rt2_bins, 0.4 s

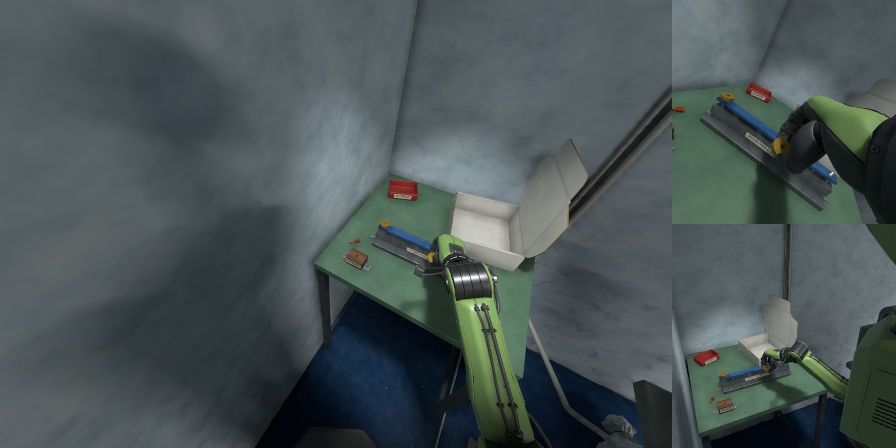R 551 -263 124, 35 -1 -94, 88 -32 33, 22, tips 15 28 124, 22 66 126, 3 64 125, -12 58 122. Base. Head 1 45. Camera 131 1 676, 70 1 -71, 2 -100 0

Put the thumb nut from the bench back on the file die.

0 124 74 129 127 154 84 236 128 128 128 128 128 128 128 128 128 128 128 128 128 128 128 128 128
